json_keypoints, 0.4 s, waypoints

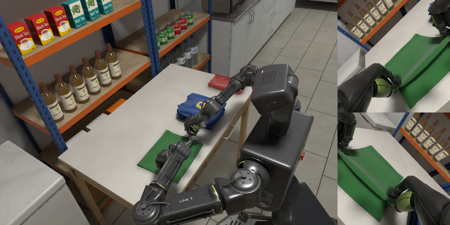R 437 -101 894, -1 -1 -100, 97 23 -2, 0, tips 17 39 125, 22 53 126, 5 52 125, -12 47 121, -28 49 110. L 424 131 896, -1 0 -100, -99 14 1, 0, tips 14 -45 124, 22 -55 126, 1 -50 126, -13 -47 122, -28 -49 110. Base. Camera -94 713 1872, 49 -59 -64, -82 -57 -10
{"right": {"points": [438.5, -100.4, 1014.2, 427.0, -103.7, 894.3, 446.4, -99.0, 894.0], "thumb": [16.6, 38.8, 125.0], "index": [21.8, 53.1, 126.5], "middle": [5.3, 52.2, 124.9], "ring": [-12.2, 46.9, 121.4], "little": [-27.5, 48.8, 109.7]}, "left": {"points": [424.7, 130.8, 1015.8, 414.0, 132.4, 895.9, 433.8, 129.5, 895.7], "thumb": [14.5, -45.1, 123.9], "index": [22.1, -55.2, 126.1], "middle": [1.4, -50.1, 125.7], "ring": [-12.9, -46.7, 122.0], "little": [-28.0, -48.9, 109.7]}, "base": [0.0, 0.0, 0.000]}

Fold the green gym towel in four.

{"right": {"points": [427.0, -102.1, 996.8, 413.8, -105.2, 877.2, 433.3, -100.5, 876.6], "thumb": [19.5, 75.2, 105.2], "index": [19.4, 31.2, 116.1], "middle": [4.7, 43.0, 120.4], "ring": [-12.2, 46.8, 121.4]}, "left": {"points": [412.1, 129.5, 997.2, 399.6, 131.2, 877.5, 419.4, 128.3, 877.0], "thumb": [20.1, -78.1, 105.3], "index": [19.0, -35.0, 117.0], "middle": [4.7, -39.7, 120.1], "ring": [-12.9, -46.6, 122.0], "little": [-27.9, -48.9, 109.7]}}
